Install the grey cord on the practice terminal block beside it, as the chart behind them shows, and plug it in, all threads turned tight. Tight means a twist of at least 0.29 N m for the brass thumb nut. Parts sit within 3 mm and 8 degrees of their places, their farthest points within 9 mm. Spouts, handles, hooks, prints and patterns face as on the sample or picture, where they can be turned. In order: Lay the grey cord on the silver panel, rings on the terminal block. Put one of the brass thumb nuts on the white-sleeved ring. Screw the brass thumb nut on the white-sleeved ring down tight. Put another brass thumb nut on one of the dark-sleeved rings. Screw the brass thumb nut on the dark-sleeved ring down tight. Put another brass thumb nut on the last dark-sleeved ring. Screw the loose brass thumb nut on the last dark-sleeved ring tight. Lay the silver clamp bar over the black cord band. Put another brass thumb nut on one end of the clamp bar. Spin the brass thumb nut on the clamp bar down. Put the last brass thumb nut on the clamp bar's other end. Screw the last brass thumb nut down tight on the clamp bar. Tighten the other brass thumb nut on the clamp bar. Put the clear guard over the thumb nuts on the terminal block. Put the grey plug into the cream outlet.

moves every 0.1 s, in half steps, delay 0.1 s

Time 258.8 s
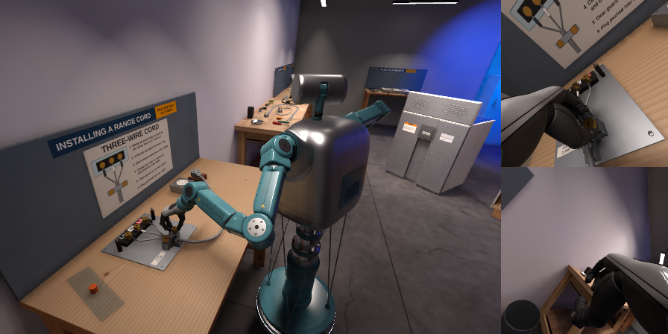C527 R610649637456577547460437567018t517523606i517570608m506544575e678572576 L429666439500600500599500488016t516468623i524437625m506437624e511627393

L499498498500548500500t503466483i497519492m499515493
L499500498500548500500
L499500498500544500500
L498498499500540500500
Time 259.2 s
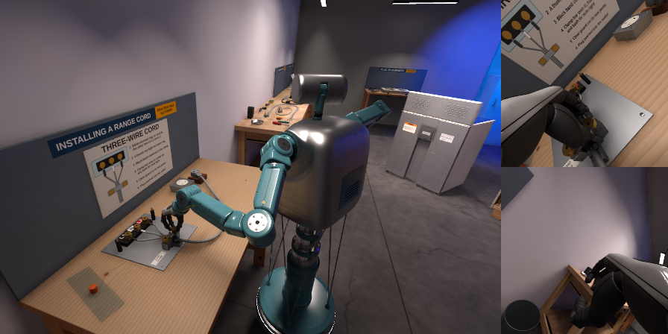C527 R610649637456577547460437567018t517523606i517570608m506544575e678572576 L429666439500600500589500455015t516467623i524437625m506437624e511621389

L498498499501538502500
L498498499501536502500e490496501
L498498499500534500500e488510508
L498498501500534500500
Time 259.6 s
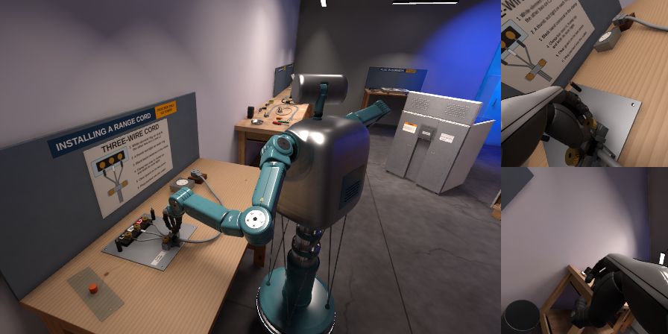C527 R610649637456577547460437567018t517523606i517570608m506544575e678572576 L429666439500600501574500433015t517467623i524437625m506437624e509618388

L498498501500534500500
L498498501500532500500
L498498501500520500500
hold
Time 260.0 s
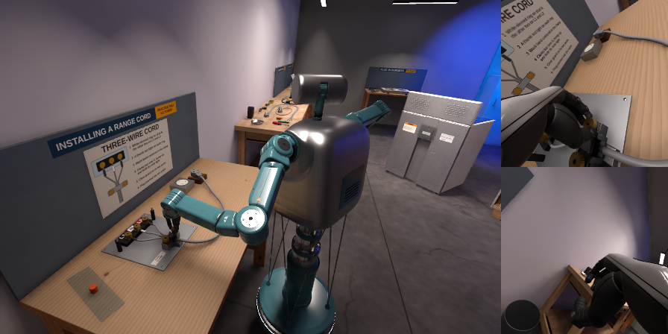C527 R610649637456577547460437567018t517523606i517570608m506544575e678572576 L429666439500600501557501418015t517467623i524437625m506437624e506618389

hold
Lt500474489i498515495m500511495
L500498500t500491497i499505498m500504498
L500498500498498501500t500501500i500499500m500499500
L500500500500496500500t500501500i500499500m500499500
L500500500500496500500t500501500i500498500m500498500
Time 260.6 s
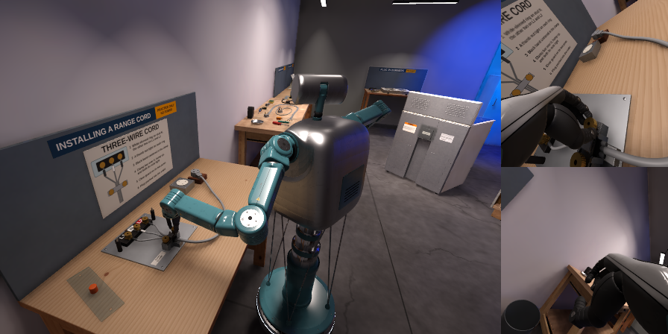C527 R610649637456577547460437567018t517523606i517570608m506544575e678572576 L429666439500600500557500418019t517470624i524435625m506436624e505618389

L500500500500492500500t500501500i500498500m500498500
L502500501499462498500t500506500i500494500m500494500
L502500501499430498500t499508500i500494500
L504500501500414500500i500497500m500496501
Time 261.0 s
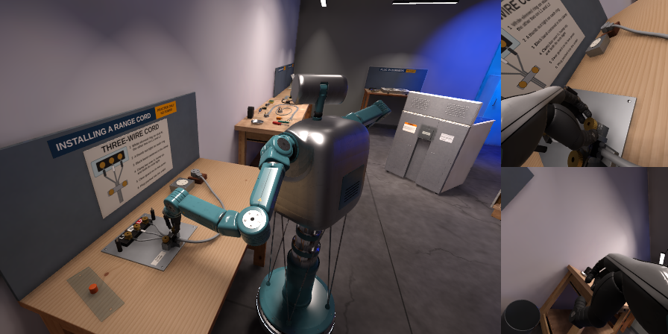C527 R610649637456577547460437567018t517523606i517570608m506544575e678572576 L429666439501600500572500430027t517473624i524431625m506432624e507618388

L501500502501412502500t499503500e523544521
L499500502500410500500
L498498501500416500500m500499500
L500500500501444502500i500499500
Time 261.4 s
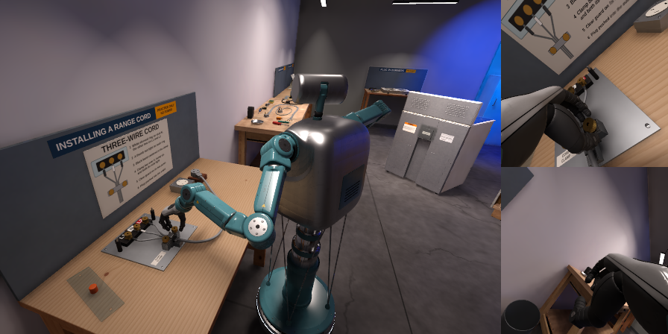C527 R610649637456577547460437567018t517523606i517570608m506544575e678572576 L429666439501600500599499486034t516478624i524429625m506429625e512626392

L500500500501476502500t499498500i500502500m500503500
L499502498t499496500i500504500m500505500
L499500498499498498500
L499500498i500504500m500505500
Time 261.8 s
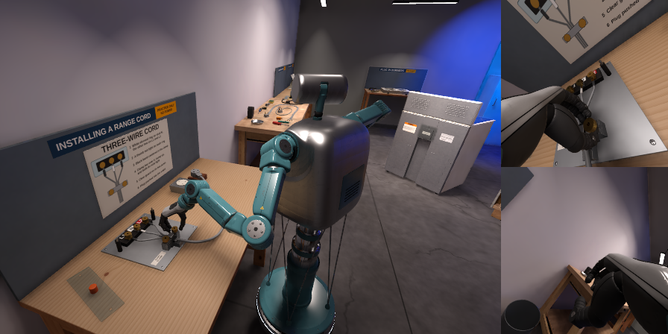C527 R610649637456577547460437567018t517523606i517570608m506544575e678572576 L429666439500600501600500504029t515476624i524432625m506432625e511630395

L500500500500498500500t500497500i500504500m500505500
Lt500497501i500504501m501500500
Li500504500m500499499
Lt500496500i499500500
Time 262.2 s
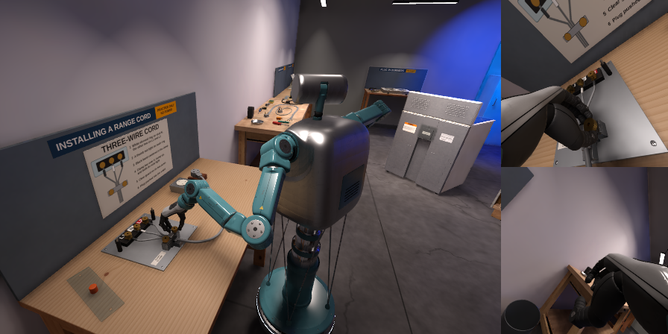C527 R610649637456577547460437567018t517523606i517570608m506544575e678572576 L429666439500600501600500506023t515472624i524436626m507433626e510631395

Lt500495500
Lt500495500
Lt500495499i500504499m500502500
L499500498t501485495i499511497m500508498
L499500498500502500500t502475490i498516495m499513495
L499500498500520500500t503472488i497516495m499515494
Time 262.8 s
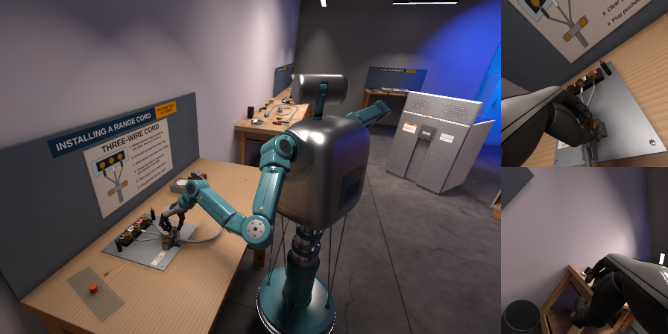C527 R610649637456577547460437567018t517523606i517570608m506544575e678572576 L429666439500600501600500505019t515468624i524436625m506433625e511631395

L498500499498538501500t503469486i497518494
L498498499498548501500t504467483i497520492m500512494
L498498499500550500500t503464481i497521491m500513493
L498498499500550500500
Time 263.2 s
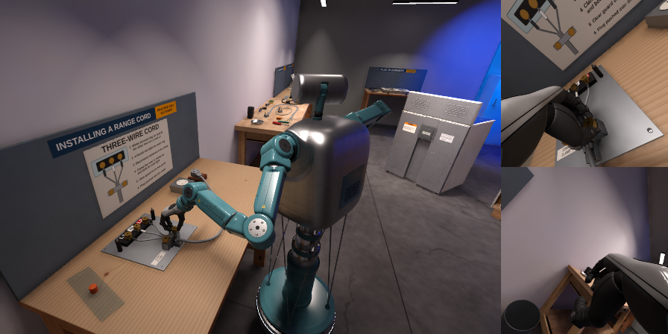C527 R610649637456577547460437567018t517523606i517570608m506544575e678572576 L429666439500600500599500483015t517466624i525437626m505437624e512627392

L498498499501548502500t501465482m500513494
L498498501500544500500
L498498501500540500500
L498498501500538500500
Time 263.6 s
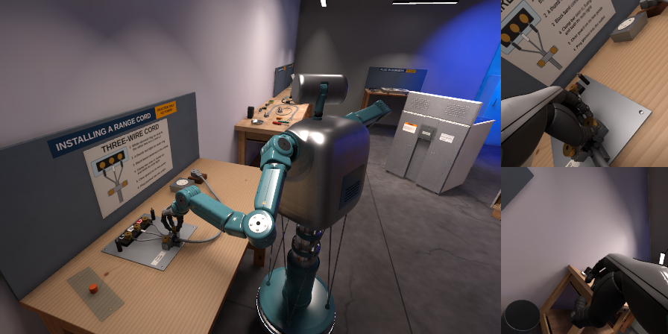C527 R610649637456577547460437567018t517523606i517570608m506544575e678572576 L429666439500600500588500452014t519466624i526437625m506437624e511621389

L498498501500536500500
L499498502500536500500
L501498502500534500500t497465482
L501498502500534500500
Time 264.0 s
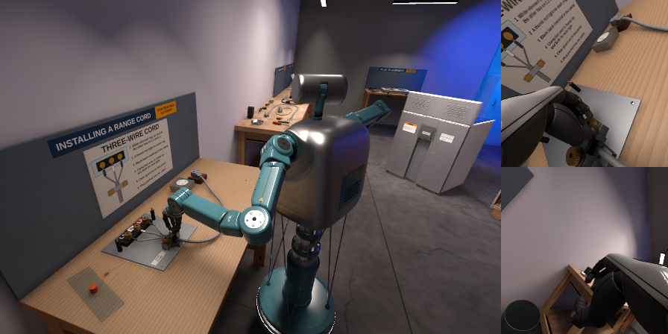C527 R610649637456577547460437567018t517523606i517570608m506544575e678572576 L429666439500600500572500431014t521466624i526437625m506438624e508617388

L501498502500534500500
L501498502500522500500t495465482m500511495
hold
Lt493465482
